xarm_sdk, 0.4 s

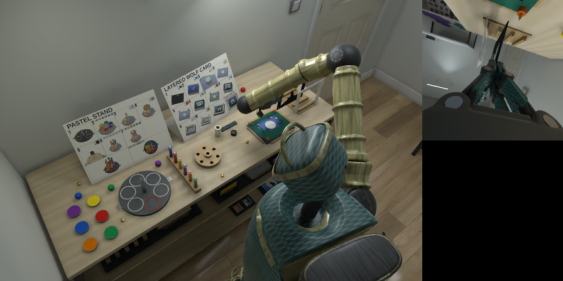R 757 -371 147, 20 -94 -27, 98 21 -1, 1. Base. Camera -257 438 1257, 60 -26 -76, -39 -92 0
arm.set_servo_cartesian([756.9, -370.5, 146.7, -178.2, 74.5, 104.1])
arm.set_gripper_position(10)
base.move(0.0, 0.0, 0.0)

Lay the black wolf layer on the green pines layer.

arm.set_servo_cartesian([734.3, -275.4, 149.8, -143.7, 69.1, 138.1])
arm.set_gripper_position(0)
